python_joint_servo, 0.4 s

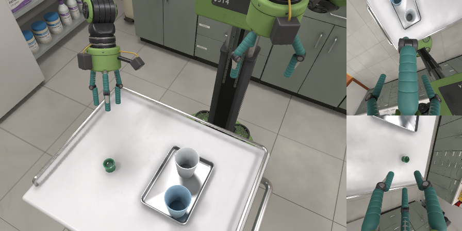R joints 111 55 -115 112 -99 51 -70, 544 -186 1093, 45 24 -86, 63 60 50, 52. L joints 137 30 -112 87 129 -97 51, 455 143 1300, 0 0 -100, 0 -100 0, 102. Torso joints 828. Camera 886 184 1667, -54 -27 -80, -47 88 1
right.servo_j([1.931, 0.958, -2.013, 1.960, -1.728, 0.892, -1.219])
right.gripper.move(0.052)
left.servo_j([2.386, 0.531, -1.953, 1.519, 2.249, -1.688, 0.894])
left.gripper.move(0.102)
torso.move(0.828)

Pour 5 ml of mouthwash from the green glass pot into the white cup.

right.servo_j([1.674, 0.871, -1.974, 1.924, -2.290, 0.778, -0.541])
